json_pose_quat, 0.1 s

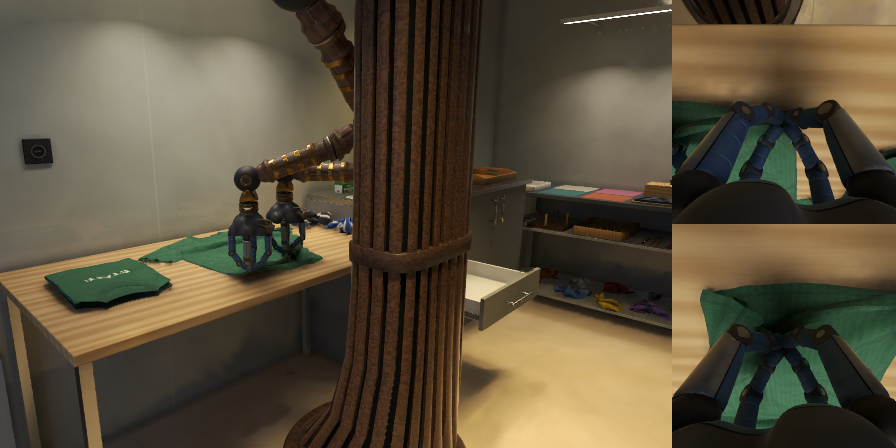R 433 -9 849, 0 0 -100, 71 71 0, 4, tips 0 -12 172, 10 -3 172, 0 12 172, -13 1 172. L 368 191 848, 0 0 -100, -70 71 0, 7, tips 0 13 173, 12 1 172, 0 -14 173, -13 0 172. Base. Camera -834 1048 1319, 68 -70 -22, -72 -69 0
{"right": {"position": [0.433, -0.009, 0.849], "rotation": [0.001, 0.383, 0.924, 0.000], "gripper": 0.004, "thumb": [0.000, -0.012, 0.172], "index": [0.010, -0.003, 0.172], "middle": [0.000, 0.012, 0.172], "ring": [-0.013, 0.001, 0.172]}, "left": {"position": [0.368, 0.191, 0.848], "rotation": [0.001, 0.381, -0.925, 0.000], "gripper": 0.007, "thumb": [0.000, 0.013, 0.173], "index": [0.012, 0.001, 0.172], "middle": [0.000, -0.014, 0.173], "ring": [-0.013, 0.000, 0.172]}, "base": [0.000, 0.000, 0.000]}

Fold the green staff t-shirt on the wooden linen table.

{"right": {"position": [0.434, -0.010, 0.848], "gripper": 0.000, "thumb": [0.000, 0.003, 0.162], "index": [-0.014, 0.000, 0.154], "middle": [0.000, -0.013, 0.153], "ring": [0.013, 0.000, 0.154]}, "left": {"gripper": 0.000, "thumb": [0.000, -0.006, 0.160], "index": [-0.017, 0.000, 0.149], "middle": [0.000, 0.016, 0.149], "ring": [0.017, 0.000, 0.150]}}
